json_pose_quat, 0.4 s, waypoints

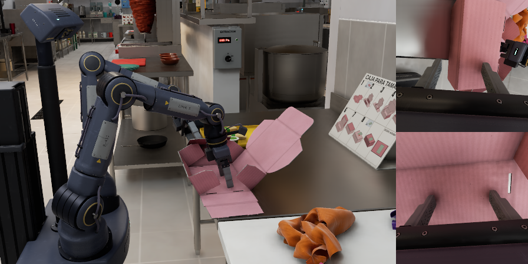R 505 -38 817, 22 2 -98, 8 -100 0, 90. L 430 159 879, 37 -68 -64, 5 -67 74, 66. Base. Camera 293 -1348 1366, 9 95 -28, 99 -10 -2
{"right": {"position": [0.505, -0.038, 0.817], "rotation": [0.004, -0.993, -0.038, -0.109], "gripper": 0.090}, "left": {"position": [0.430, 0.159, 0.879], "rotation": [0.394, 0.899, 0.097, 0.165], "gripper": 0.066}, "base": [0.000, 0.000, 0.000]}

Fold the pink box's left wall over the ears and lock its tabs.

{"right": {"position": [0.495, -0.047, 0.871], "rotation": [0.004, -0.948, -0.310, -0.067], "gripper": 0.098}, "left": {"position": [0.464, 0.220, 0.858], "rotation": [0.376, 0.890, 0.125, 0.226], "gripper": 0.063}}
